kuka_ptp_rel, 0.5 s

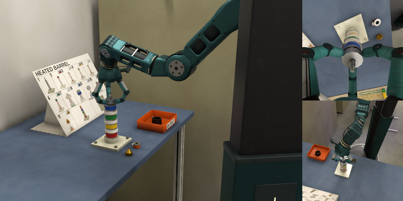R joints -60 35 72 -31 -82 -129, 392 424 173, -1 0 -100, -99 -10 1, 42, tips 0 -30 136, 25 15 135, -25 15 136. Torso joints 840. Base. Camera -1011 436 652, 94 -11 -32, -12 -99 0

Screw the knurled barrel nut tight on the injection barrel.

PTP_REL {A1 4.05, A2 -3.72, A3 6.76, A4 21.23, A5 8.61, A6 -35.41}
GRIP(43.8)
SET_index({index_x 0.5, index_y 0.3, index_z 1.1})
SET_middle({middle_x -1.2, middle_y 0.3, middle_z 0.1})
